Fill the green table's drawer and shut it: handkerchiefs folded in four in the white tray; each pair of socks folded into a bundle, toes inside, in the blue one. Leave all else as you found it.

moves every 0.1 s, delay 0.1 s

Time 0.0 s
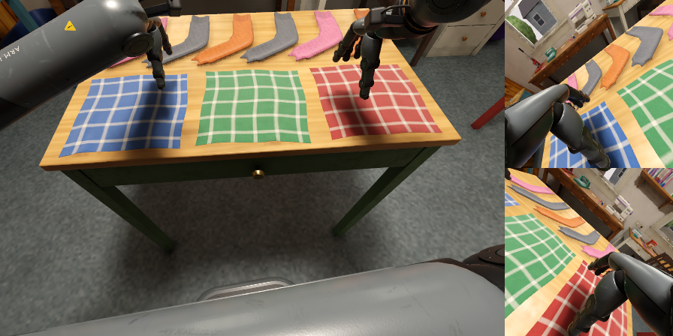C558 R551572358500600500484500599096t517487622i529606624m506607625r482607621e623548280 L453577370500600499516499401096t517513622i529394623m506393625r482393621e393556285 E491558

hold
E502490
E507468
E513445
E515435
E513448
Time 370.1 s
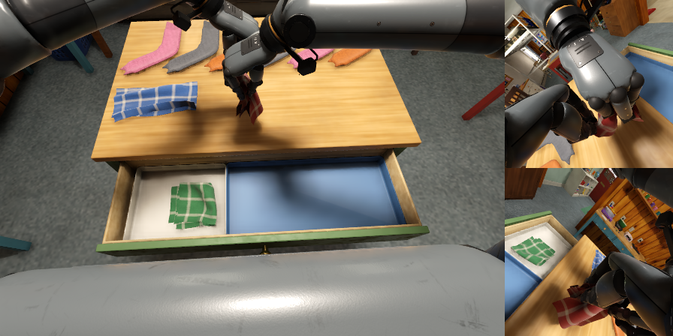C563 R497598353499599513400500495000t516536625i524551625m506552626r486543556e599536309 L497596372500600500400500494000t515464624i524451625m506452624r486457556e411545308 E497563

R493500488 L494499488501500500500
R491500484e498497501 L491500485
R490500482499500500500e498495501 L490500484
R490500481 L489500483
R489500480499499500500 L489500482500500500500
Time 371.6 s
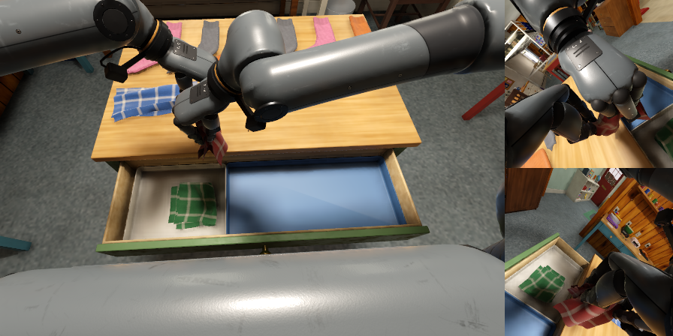C563 R476599321500600508400500494000t516536625i524551625m506552626r486543556e590537316 L476596343500600504400500494000t515464624i524451625m506452624r486457556e386539284 E497563

R478503474 L478504475e486488471
R476504474 L477505474
R475504474 L476505475
R476507474t503519494m500490495 L476507474
R475507477t502518494 L475507477
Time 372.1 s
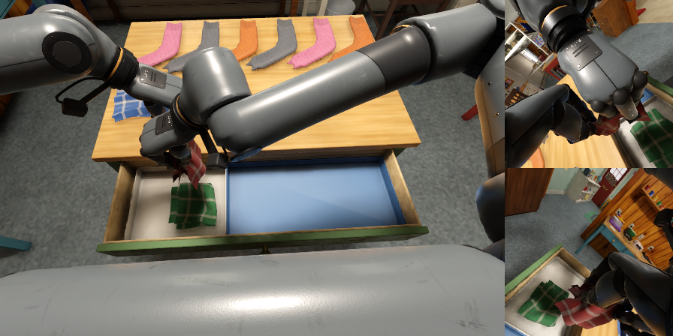C563 R462602306500600509400500494000t516536625i524551625m506552626r486543556e574542322 L462599328500600504400500494000t515464624i524451625m506452624r486457556e378532264 E497563

R475508479 L475508479
R475508482 L475508483
R475508486499500500500t502518495m500491496 L475509487499500500500
R475509490 L476509490
R476510493 L477509494
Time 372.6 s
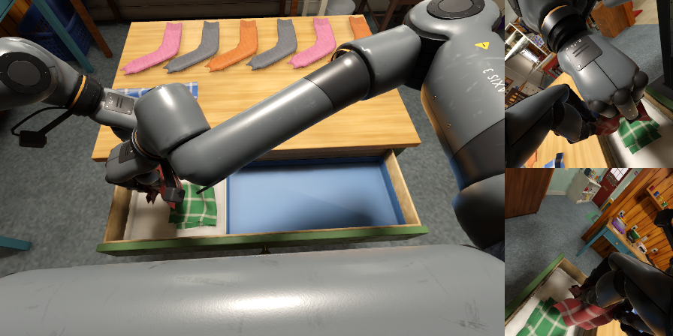C563 R449607298500600508400501494000t516536625i524551625m506551627r486543556e558548324 L448603319500600504400500494000t515464624i524451625m506452624r486457556e377525250 E497563

R477511495t503521493i499491496m500490494 L477511496
R478512496t503523492i499490496m500488494 L478513496
R479514497500500501500t503521493m500489494 L479515497
R480515497t503522492m500488494 L480515497
R482516497t503525491i499487495m500487493 L481515497
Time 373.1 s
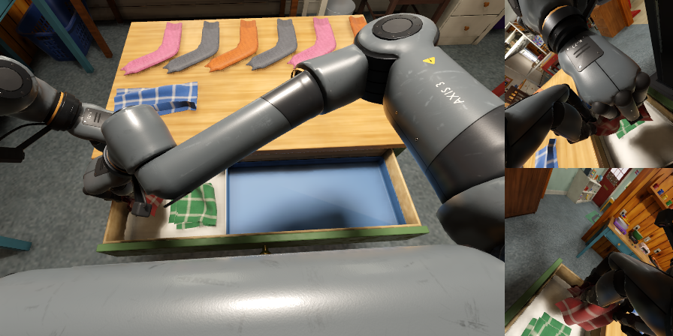C563 R437614296500600508400500494000t516536625i524552625m506552627r486543556e546554323 L437611317500600503400500494000t515464624i524451625m506452624r486457556e377523246 E497563

R483516497t504527490i499486495m500486492 L483515497
R484515498t504529488i499485494m500485491 L484515498
R485514498t504527490i499486495m500486493 L485514498
R487513498t503525491i499488495m500487493 L486513499
R489511498t502518494i499491497m500490495 L489511499
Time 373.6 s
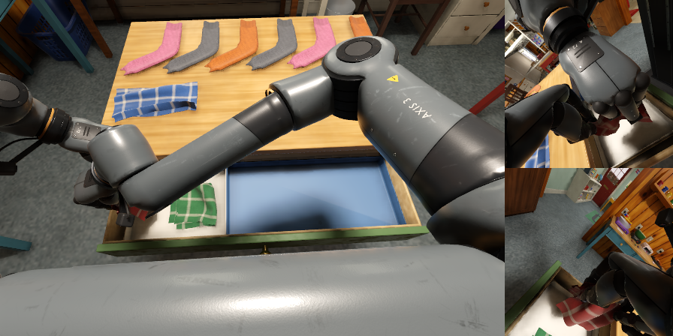C563 R429621294500600508400500494000t516536625i524551625m506552627r486543556e539559320 L429618316500600503400500494000t515464624i524451625m506452624r486457556e377524245 E497563

R493506499 L494507499
hold
R501500499 L500500500
hold
hold
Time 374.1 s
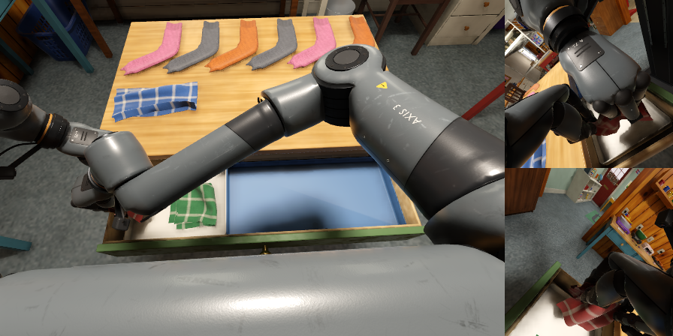C563 R427624294499600508400500494000t516536625i524551625m506552627r486543556e536561319 L426621315500600503400500494000t515464624i524451625m506452624r486457556e376525245 E497563

hold
hold
hold
hold
hold
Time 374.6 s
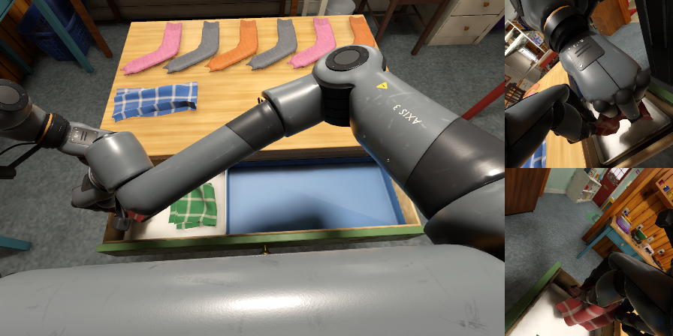C563 R427624294499600508400500494000t516536625i524551625m506552627r486543556e536561319 L426621315500600503400500494000t515464624i524451625m506452624r486457556e376525245 E497563

hold
hold
R498504500 L499504500
R497508499 L497509500
R497511499 L497511500
R497512500 L497512500
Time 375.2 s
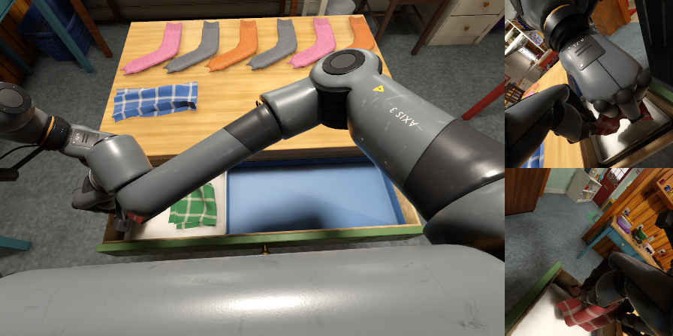C563 R426627294499600508400500494000t516536625i524551625m506552627r486543556e535562318 L425624315500600503400500494000t515464624i524451625m506452624r486457556e376526246 E497563

R498512499 L498512500
R499512499e497504498 L498512500
R500512499 L499512500
R500511499 L500512500
R502510500500500501500 L503511500501500502500
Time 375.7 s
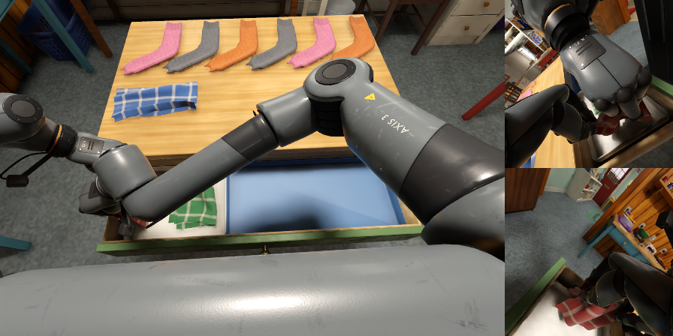C563 R425632293499600508400500494000t516536625i524551625m506552627r486543556e534564317 L424630315500600503400500494000t515464624i524451625m506452624r486457556e376529248 E497563

R505508500500500503500 L506509500500500503500
R511507500500500504500 L511508500500500504500
R516507501500500505500 L515508501500500504500
R518507501500500505500 L519507501500500505500
R520507502500500504500 L521507502500500505500
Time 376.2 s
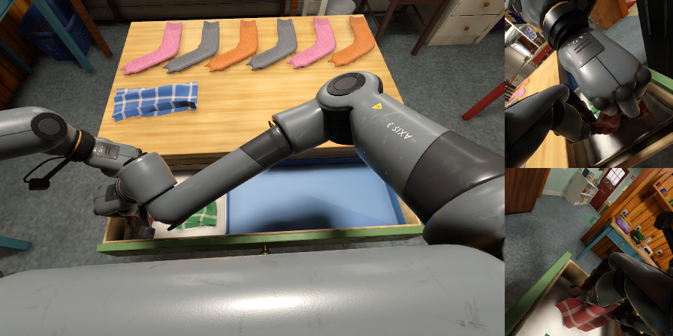C563 R431637294492599508400492494000t516536625i524551625m506552627r486543556e543572317 L431635315493600503400493494000t515464624i524451625m506452624r486457556e375534252 E497563

R520507501500500504500 L521507502500500504500
R518508501500500504500 L519508501500500504500e501510513
R517509501500500505500 L518509500501500505500
R516509501499500505500 L517509501501500505500
R516509501499500504500 L517509501500500504500
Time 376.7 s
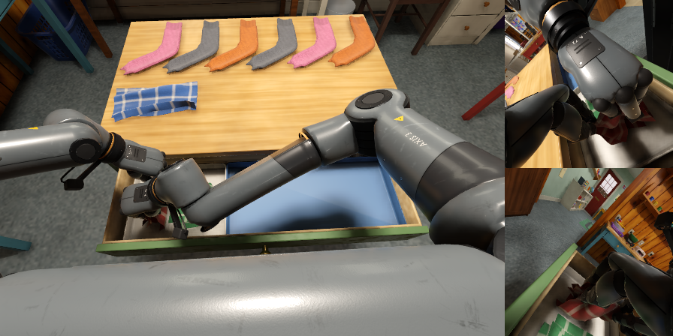C563 R439641294484598508401485494000t516536625i524551625m506552627r486543556e554577316 L440639316485599503401485494000t515464624i524451625m506452624r486457556e375538257 E497563

R515508501500500504500 L516509501500500504500
R514508501500500504500 L515510501500500505500
R514509501500500504500 L515510501500500505500
R513509501500500505500e519510490 L514509501500500504500
R513508501500500505500 L514509501500500504500
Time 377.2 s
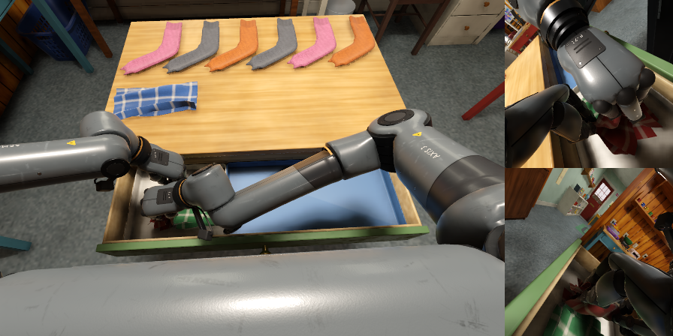C563 R447645295475597507403476494000t516536625i524551625m506552627r486543556e568585310 L448645317476597502403476494000t515464624i524451625m506452624r486457556e377549266 E497563

R512508501500501505500 L513510501500500505500
R512508501500500505500 L512510500500500505500
R511509501500500505500 L512509500500500505500
R510508501500500505500 L511509501500500505500
R509507500500500505500 L510508501500500505500
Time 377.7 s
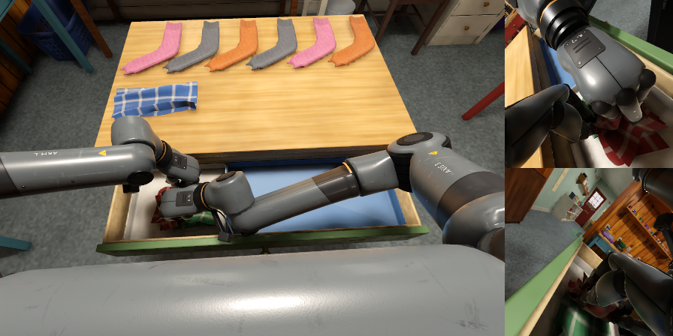C563 R452649295467594506406468495000t516536625i524551625m506552627r486543556e576590304 L454649317468595501406468494000t515464624i524451625m506452624r486457556e380556271 E497563

R509507501500500504500 L509507501500500504500
R508506500499500503500 L508506500500500504500
R506505501500500503500 L507506500500500503500
R503503500500500502500
R501501500 L501501500
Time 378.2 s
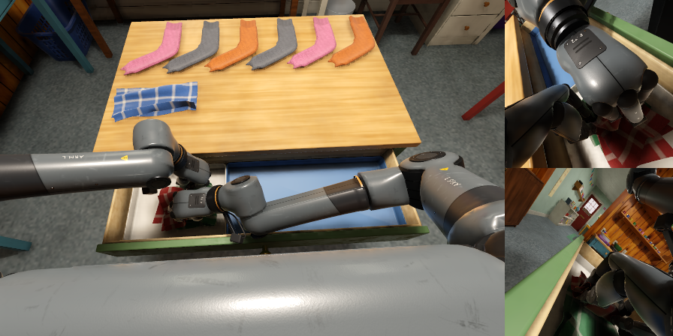C563 R456652295461592506408461495000t516536625i524551625m506552627r486543556e582595296 L458653317461592501408461494000t515464624i524451625m506452624r486457556e384562277 E497563

hold
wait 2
R499497499500500499500 L499496500500500499500
R497493499500500497500 L497493500500500497500
R496491499499500496500 L495490500501500496500
R495490500499500496500 L494489500500500496500
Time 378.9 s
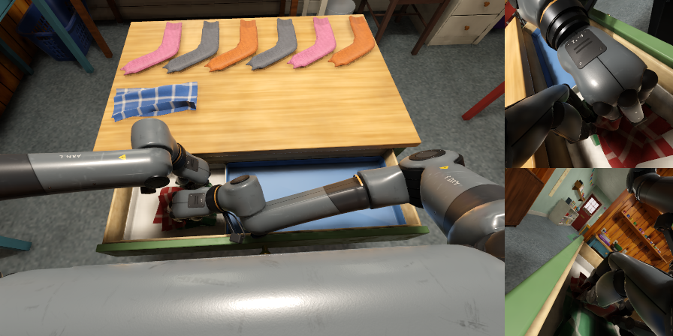C563 R455651295463593506407463495000t516536625i524551625m506552627r486543556e581593298 L458651317463593501407463494000t515464624i524451625m506452624r486457556e383561276 E497563

R494489500500500495500 L493488500500501495500
R493489499500499494500 L492488500500500495500
R493488499499499494500 L492487499500500494500
R492487499499500494500 L491486499501500494500
R491487499499500494500 L490486500501500494500
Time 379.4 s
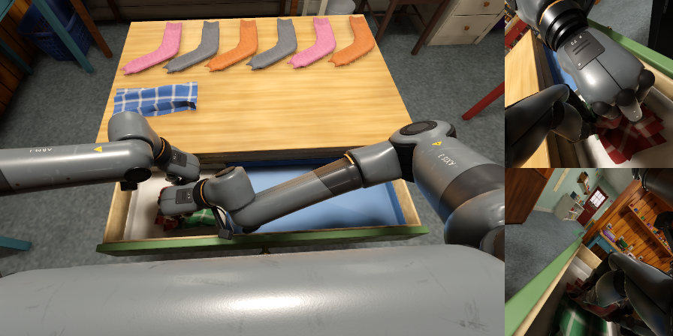C563 R453645295473596504404473495000t516536625i524551625m506552627r486543556e573583310 L454644317473596502404473494000t515464624i524451625m506452624r486457556e378551268 E497563

R491487499499499494500 L490486500500500494500
R491487499498499494500e479475518 L490486500500500494500
R490488499498500495500e480476516 L489486500500500495500
R489488498498500495500e480479512 L488486500500500495500
R489487499497500495500 L488486499500500495500
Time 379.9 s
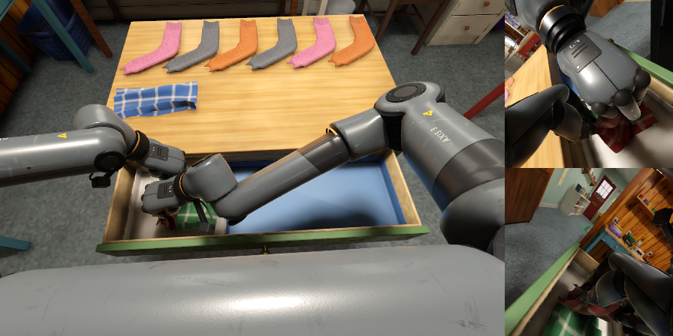C563 R448639294483599502402483495000t516536625i524551625m506552627r486543556e563571318 L449636317483599503402483494000t515464624i524451625m506452624r486457556e376542261 E497563

R489487499497499495500t503520494 L488487499500500496500
R488489499498499496500t503519494 L488488500500500496500
R488490499498500496500 L487489501500500496500
R488490499497500496500 L487489501500500496500
R489490499498500496500 L488489500500500496500
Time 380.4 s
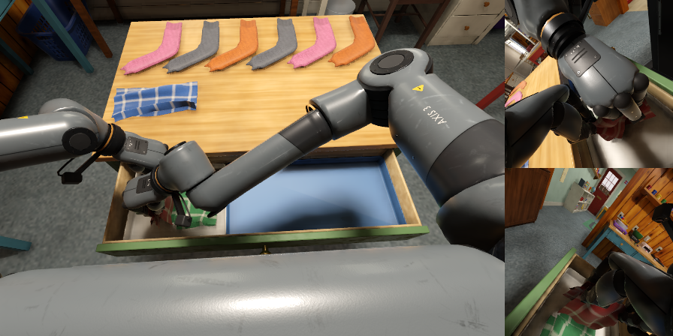C563 R442633294492600497400492495000t516536625i524551625m506552627r486543556e552561322 L442630317491600503401492494000t515464624i524451625m506452624r486457556e375534255 E497563

R489491498498500496500 L489490500500500496500
R490492498498499497500 L489492500500500497500
R490493499498499497500 L489493500500500497500
R491494499499500497500 L490493500500500497500
R493495498499500498500t503520494 L492494500
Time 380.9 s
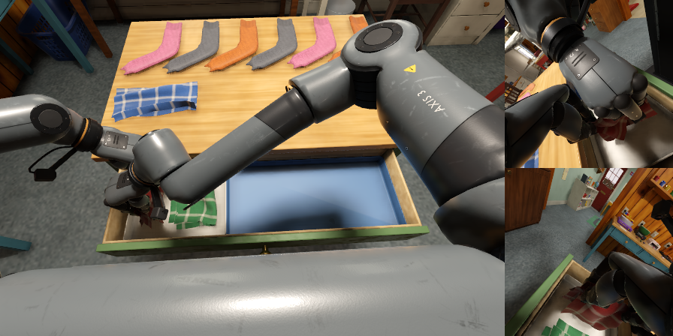C563 R437629294499600493400498494000t516536625i524551625m506552627r486543556e543553322 L436625317498600504400499494000t515464624i524451625m506452624r486457556e375530250 E497563

R496497499499500499500t503522493i499490496m500489494 L496497500499500499500
Rt503520494i499491497
Rt503522493
Rt503519494i499493497m500490495
hold
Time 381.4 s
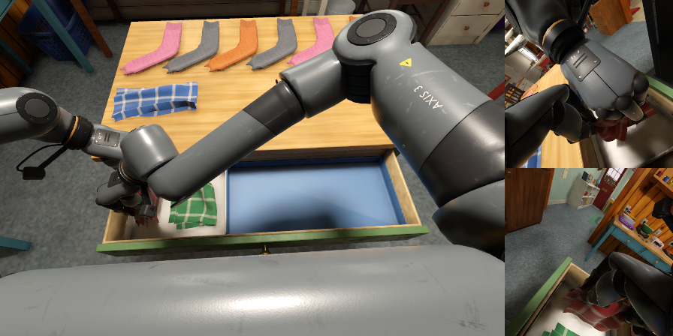C563 R435628293500600492400500494000t516536625i524552625m506552627r486543556e542552322 L435624317500600503400500493000t515464624i524451625m506452624r486457556e376529250 E497563

hold
hold
hold
L500500500
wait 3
R504499500501500500500 L504500500501500500500
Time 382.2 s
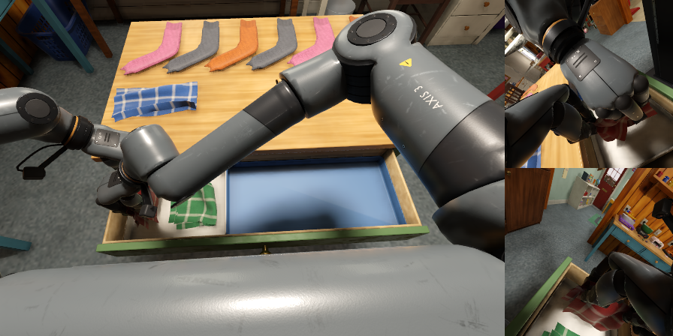C563 R436628293500600492400500494000t516536625i524553625m506552627r486543556e542552322 L435624317500600503400500493000t515464624i524451625m506452624r486457556e376529250 E497563

R509499500 L509500500
R513500500501500500500 L513500501502501500500
R515500500502500500500e511497502 L515499501
R517499501502500500500 L517499501502500500500
R517499500502500500500 L517500501503500500500
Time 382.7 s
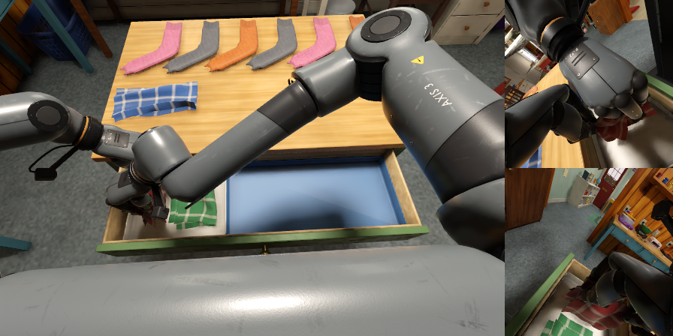C563 R442628294500600495400500495000t516536625i524553625m506552627r486543556e548551323 L442624317500600506400500494000t515464624i524451625m506452624r486457556e375531252 E497563

R519500500502500500500 L519500500503500500500
R520500500502500500500 L520500501
R520500501502500500500 L520500501502500500500
R520501501502500499500 L520500501503500500500
R520501501t502519494i499490497 L519501500e502506511
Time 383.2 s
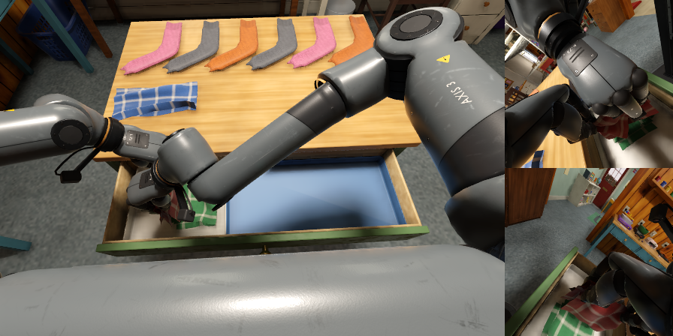C563 R452628294500600499400500495000t516536625i524553625m506552627r486543556e558552324 L452624318499599510400500494000t515464624i524451625m506452624r486457556e375535255 E497563

R519501501 L519502501
R519503501t502518495 L519502502
R518504501 L518503501
R516504501 L516503501
R515504500 L514503501
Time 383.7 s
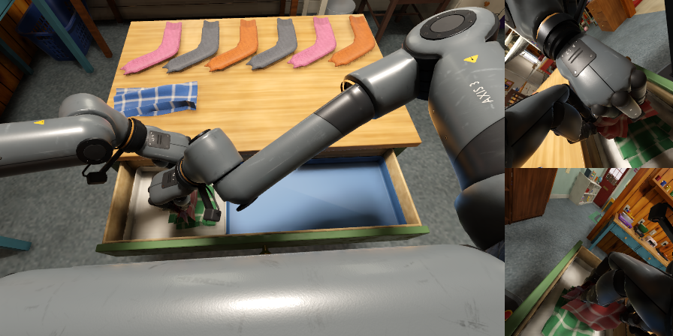C563 R461629295500600499400500495000t516536625i524552626m506552627r486543556e566551323 L461625318499599510400500494000t515464624i524451625m506452624r486457556e376538260 E497563

R513503500 L512503501
R510502500 L510503500
R506502500 L506502500
hold
hold
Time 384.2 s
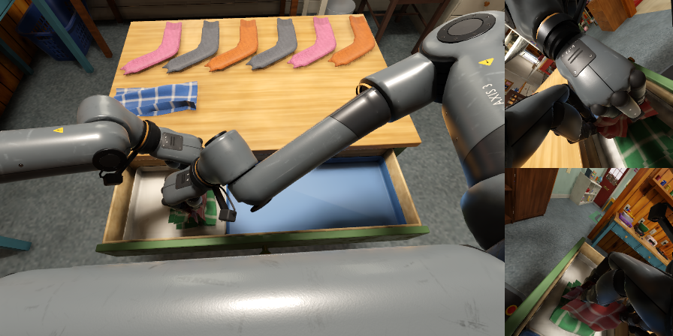C563 R467630295500600499400500495000t516536625i524552626m506552627r486543556e572552322 L466626318499599511400500494000t515464624i524451625m506452624r486457556e377543265 E497563

hold
hold
hold
R499502500 L499502500
R497505500 L497506500
R496507499 L496508500
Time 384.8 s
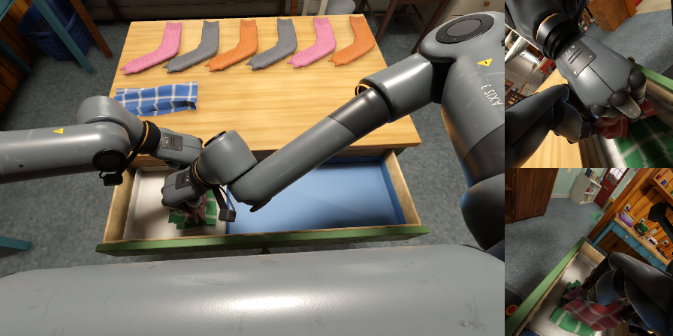C563 R466631295500600499400500495000t516536625i524552626m506552627r486543556e571553322 L465627319499599511400500494000t515464624i524451625m506452624r486457556e377543264 E497563

R495507499 L495508500
R494507500501500500500t503519493e492503501 L494508500500500499500
R493507499501500499500t503522493i499489496m500488494e489501502 L492508500
R491506499500500498500t503524491i499487495m500487493e487502502 L490507500500500498500
R490505499500500497500t504526490i499486495m500486492 L489507500500500497500
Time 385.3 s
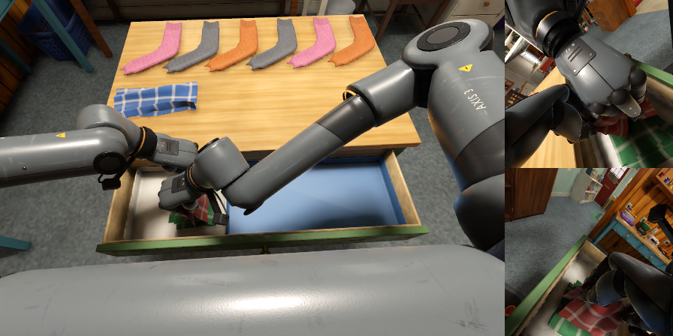C563 R463635295502600500400502494000t516536625i524552625m506552627r486543556e566555322 L462632318501599510400502494000t515464624i524451625m506452624r486457556e376543263 E497563

R489505499500500496500t504529489i499485494m500485491 L488506500501500496500
R487505499500500496500t504531488i499485494m500484491 L487506499501500496500
R486505498500500497500t504531487i499485494 L486506499500500496500
R486505498501500497500 L486507500500500496500
R487505499501500496500 L486507500500500496500
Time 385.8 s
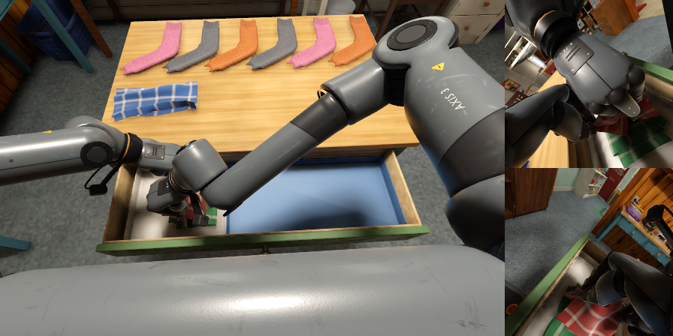C563 R457638295508600500400508494000t515536625i524550625m506552627r486543556e558554323 L456635318508599511401509494000t515464624i524451625m506452624r486457556e376542260 E497563

R487505498500500496500 L486507500501500496500
R487506498500500496500 L486508500501500496500
R487507498500500496500 L485509500500500496500
R487507498500500496500 L485509500500501496500
R487506498500500496500 L486509500500501496500
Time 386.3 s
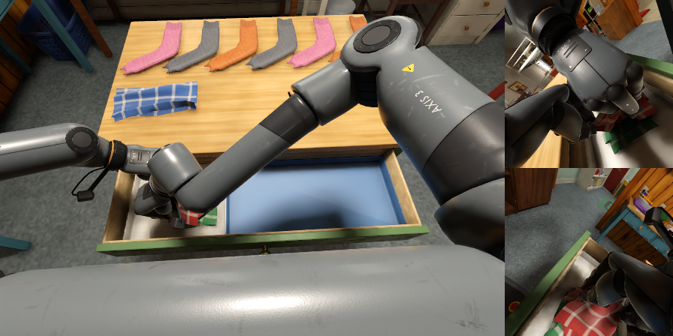C563 R450642294517599500402517495000t515536625i524550625m506552627r486543556e544554322 L448640317516598512402517494000t515464624i524451625m506452624r486457556e375542256 E497563

R488506498500500497500 L487509500500500496500
R488507498501500497500e481497496 L487509500500500497500
R489507499501500496500e480498495 L487509500501500497500
R489507498500500496500e480500494 L487509500501500496500
R489507498500500496500e483501494 L488509500500500496500
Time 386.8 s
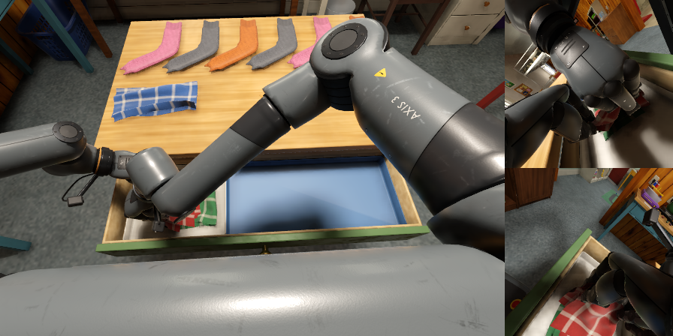C563 R443646294524597501403524495000t515536625i524550625m506552627r486543556e533554320 L441645317523597512403524494000t515465624i524451625m506452624r486457556e374545254 E497563

R490507498500500496500 L489510501500501496500
R491507498500500496500 L489509501500501495500
R491507498500500496500 L490509500500500495500
R492506498500500496500 L491509501501500496500
R493506498501500496500e490508493 L491508501501500496500
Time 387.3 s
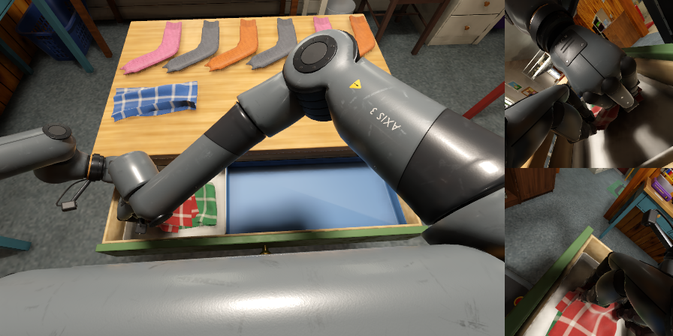C563 R439649294532595501405532495000t515536625i524550625m506552627r486543556e524555316 L435649317531594512405532494000t515465624i524451625m506452624r486457556e375550254 E497563

R494506498501500497500e492513493 L492507501501500496500
R494505497500500497500e494513493 L493507500500500497500e501512497
R495505498500499497500e494512493 L494507501500500498500e501513496
R496505498500500497500e495511494 L495507501501500498500
L496504501
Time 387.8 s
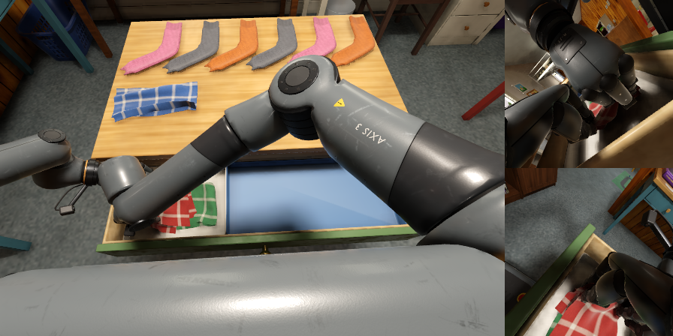C563 R436653294537593502407537495000t515536625i524550625m506552627r486543556e521562312 L432653316536592513407537494000t516465624i524451625m506452624r486457556e375555252 E497563

R499500499500500500500
R500499499 L500500501500501500500
hold
L500500501500500500500
L501499502
R501497499501500502500e506502502 L503496502500500502500
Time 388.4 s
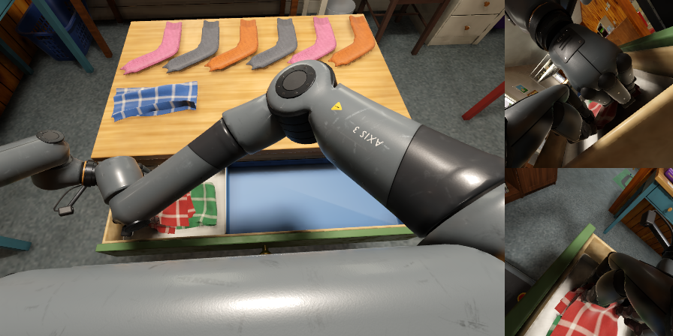C563 R436652294538593502407538495000t515536625i524550625m506552627r486543556e520562312 L431653316537592513408538494000t516465624i524451625m506452624r486457556e375556252 E497563

R503493500501499504500e512504505 L505491502499501504500
R504491502502499505500e515506506 L507488501498501505500
R504490502502500506500e516505507 L509486501498500506500
R503489502502500506500e516501507 L509485501498500506500
R504488502502499506500t504528490i499487495m500485492 L509484500498501506500
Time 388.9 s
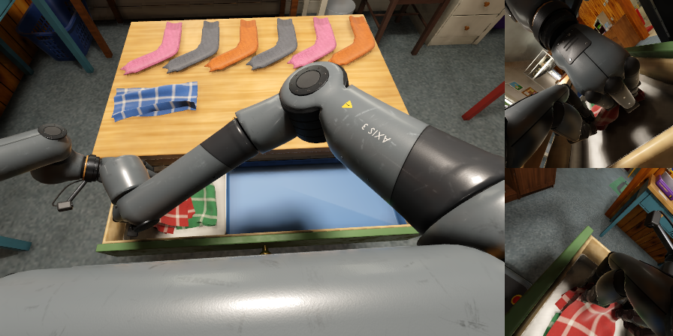C563 R436649294530595505405530495000t515536625i524550625m506552627r486543556e528564315 L434648317529595510405530494000t516464624i524451625m506452624r486457556e374549253 E497563

R505487502502499507500t503521493i499491497m500489494 L510483500498501506500
R506486502503499507500t503519494i499492497m500490494 L510483501497501507500
R508484503502500507500m500490495 L509482501497500507500
R509482502501500507500 L510481501498500507500
R509481502501499506500t503520494m500489495 L510481500499500506500
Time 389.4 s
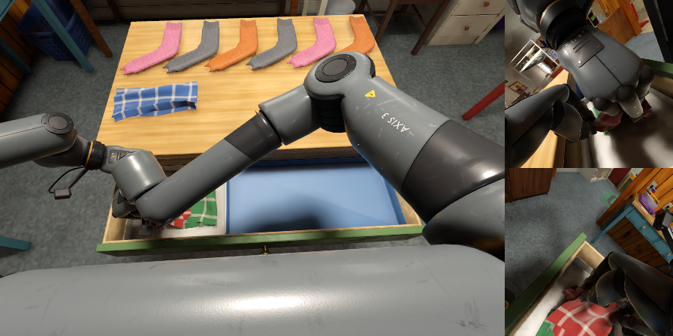C563 R439642295519598508402519495000t515536625i524551625m506552627r486543556e536563318 L438640317519598506402519494000t515464624i524451625m506452624r486457556e374543253 E497563

R509480501501500505500t503519495m500490495 L510480500499500505500
R510479502500500505500 L510479500499500505500
R511478501499500506500t503519494 L511478501500500506500
R512477502500500506500t503520493m500489494e523491505 L511478501500500506500
R513478502500500505500t503519494 L512477501500500506500
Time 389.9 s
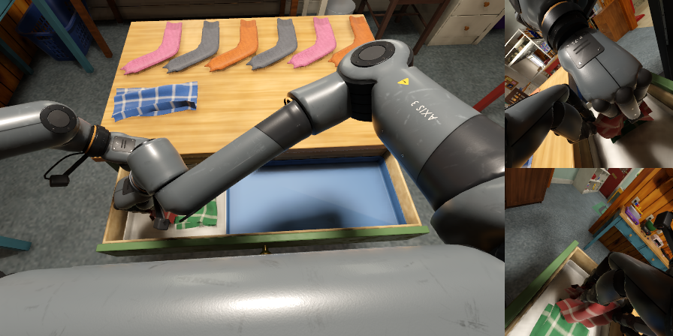C563 R444630296506599509400507495000t515537625i524552625m506552627r486543556e550559322 L444628318507600504400507493000t515464624i524451625m506452624r486457556e375536253 E497563

R513478502500500505500m500490494 L512477501500500505500
R513478502499500504500 L513478501499500504500
R513477503m500490495 L514478502
R513477504 L514478504
R513477505 L514477506
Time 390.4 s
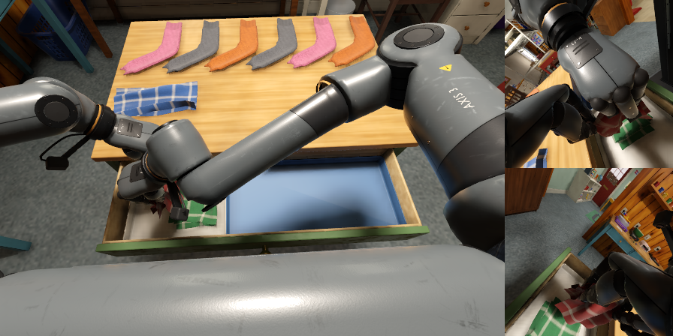C563 R450619297499600508400500495000t515536625i524552625m506552627r486543556e559555323 L449617319500600503400500493000t515464624i524451625m506452624r486457556e375533253 E497563

R514478507 L514478507
R514478508 L514478508
R515478508e516478499 L515478508
R515479509e517476498 L515479509
R515481510 L515481510
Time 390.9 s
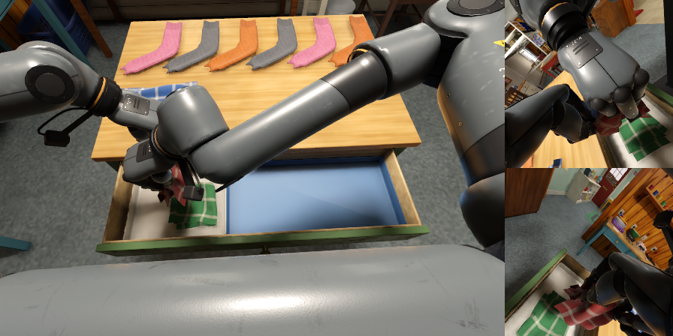C563 R457607301499600508400500495000t515536625i524552625m506552627r486543556e568545323 L457604322500600503400500493000t515464624i524451625m506452624r486457556e376533257 E497563

R515482510 L515483510
R516483510 L516484510
R516485510 L516485510e505502517
R516487510 L516486510
R516487511501500500500 L516487511501500500500
